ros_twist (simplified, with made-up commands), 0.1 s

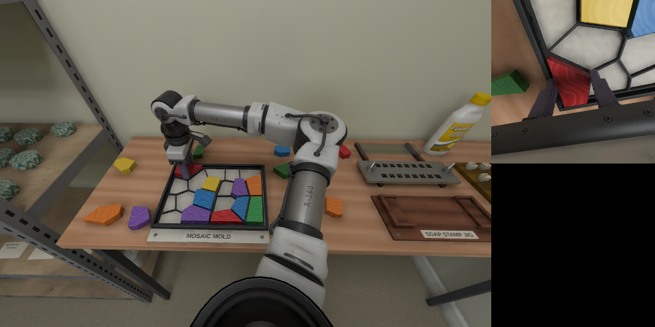R 644 285 36, -1 0 -100, -99 -16 1, 49. Base. Camera 250 15 502, 69 13 -71, 19 -98 0

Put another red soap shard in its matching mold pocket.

twist: {linear: {x: 0.000, y: 0.000, z: 0.000}, angular: {x: 0.00, y: 0.00, z: 0.00}}
gripper: {position: 0.064}
cmd_vel: {linear: {x: 0.000, y: 0.000}, angular: {z: 0.00}}
